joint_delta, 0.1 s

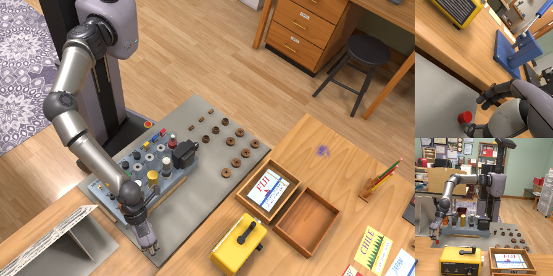R joints 108 70 42 65 -96 -32 41, 527 -545 56, 0 0 -100, 82 -57 0, 31, tips 13 17 104, 20 61 105, 6 61 105, -8 33 55. Torso joints 684. Base. Camera 723 -790 1089, -17 54 -82, 89 44 11

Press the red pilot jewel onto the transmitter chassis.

R498498500498503500499501t500499500i500500500m500500500r500500500 B500500500
